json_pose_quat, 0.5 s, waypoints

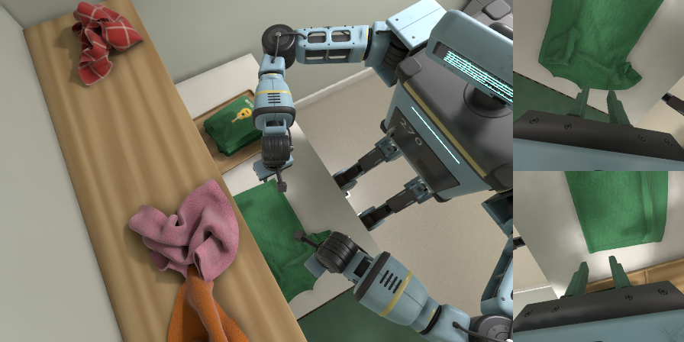R 486 -171 157, 0 1 -100, 100 -2 0, 38. L 499 119 161, 4 -1 -100, -97 -25 -4, 33. Base. Camera 679 77 1044, -17 -30 -94, -88 47 0
{"right": {"position": [0.486, -0.171, 0.157], "rotation": [0.001, -0.713, -0.701, -0.004], "gripper": 0.038}, "left": {"position": [0.499, 0.119, 0.161], "rotation": [0.010, -0.791, 0.611, -0.018], "gripper": 0.033}, "base": [0.000, 0.000, 0.000]}

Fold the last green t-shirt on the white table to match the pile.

{"right": {"position": [0.468, -0.171, 0.104], "rotation": [0.003, -0.701, -0.713, -0.005]}, "left": {"position": [0.602, 0.125, 0.117], "rotation": [0.043, -0.726, 0.685, -0.051]}}
